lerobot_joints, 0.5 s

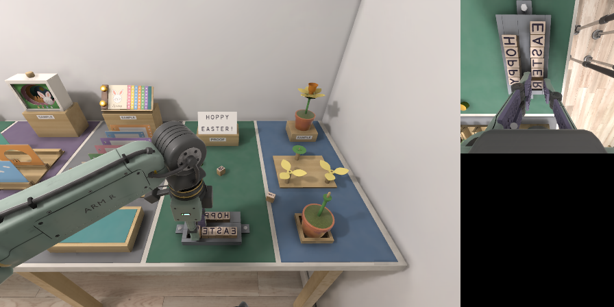R joints -97 98 74 140 -108 -94 37, 495 126 46, 0 0 -100, -99 -13 0, 21. Torso joints 598. Base. Camera 240 11 513, 75 10 -66, 13 -99 0
{"j1.pos": -96.7, "j2.pos": 98.0, "j3.pos": 73.6, "j4.pos": 139.8, "j5.pos": -108.0, "j6.pos": -94.2, "j7.pos": 37.4, "grip.pos": 18, "t1.pos": 597.7, "forward.pos": 0.0, "left.pos": 0.0, "turn_left.pos": 0.0}

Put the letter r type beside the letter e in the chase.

{"j1.pos": -96.1, "j2.pos": 97.6, "j3.pos": 74.9, "j4.pos": 140.5, "j5.pos": -106.6, "j6.pos": -93.5, "j7.pos": 36.5, "grip.pos": 14, "t1.pos": 597.7, "forward.pos": -0.2, "left.pos": 0.0, "turn_left.pos": 0.0}
